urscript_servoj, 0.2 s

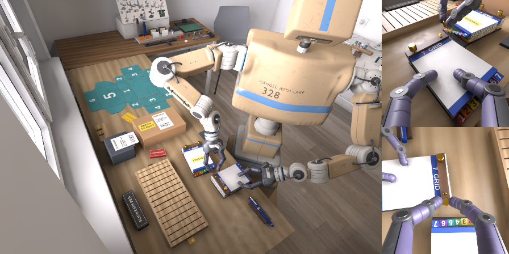R joints 93 52 -123 132 -35 -37 -155, 355 -215 78, 41 29 -86, 59 -81 0, 8, tips 0 -12 146, 0 12 146. L joints 43 18 -74 87 -30 -6 129, 349 -94 45, 10 -87 -49, -99 -11 0, 24, tips 0 21 146, 0 -20 147. Torso joints 429. Base. Camera 926 -235 914, -68 -13 -72, -25 96 7
servoj([1.6302, 0.9129, -2.1503, 2.3085, -0.6147, -0.6490, -2.7123]) # right
rq_move(238) # right
set_thumb([0.000, -0.012, 0.146]) # right
set_index([0.000, 0.012, 0.146]) # right
servoj([0.7434, 0.3060, -1.2945, 1.5139, -0.5180, -0.1086, 2.2550]) # left
rq_move(207) # left
set_thumb([0.000, 0.021, 0.146]) # left
set_index([0.000, -0.020, 0.147]) # left
set_torso([0.429])
set_base([0.000, 0.000, 0.0000])

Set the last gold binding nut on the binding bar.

servoj([1.6289, 0.9163, -2.1480, 2.3027, -0.6133, -0.6308, -2.7224]) # right
rq_move(255) # right
set_thumb([0.000, -0.008, 0.144]) # right
set_index([0.000, 0.004, 0.143]) # right
servoj([0.7429, 0.3031, -1.3004, 1.5031, -0.5221, -0.1126, 2.2517]) # left
rq_move(202) # left
set_thumb([0.000, 0.021, 0.147]) # left
set_index([0.000, -0.021, 0.147]) # left
set_base([0.000, 0.000, -0.0002])
